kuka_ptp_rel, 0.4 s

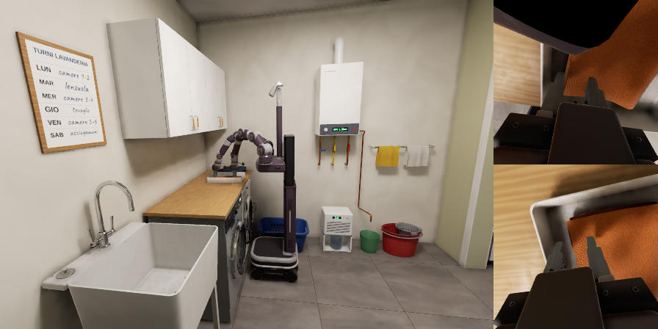R joints -10 58 12 74 -8 20 17, 603 -110 933, 29 0 -96, 0 -100 0, 34. L joints -43 47 21 82 -2 28 44, 394 -113 933, 3 -1 -100, 0 -100 1, 34. Torso joints 816. Base. Camera -82 2005 1484, 16 -97 -19, -99 -16 -3

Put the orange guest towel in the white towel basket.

R: PTP_REL {A1 -0.34, A2 -2.35, A3 -0.25, A4 1.31, A5 0.36, A6 1.29, A7 -0.05}
R: GRIP(36.6)
L: PTP_REL {A1 0.01, A2 -2.85, A3 -0.08, A4 1.87, A5 -0.77, A6 0.93, A7 0.72}
L: GRIP(37.1)
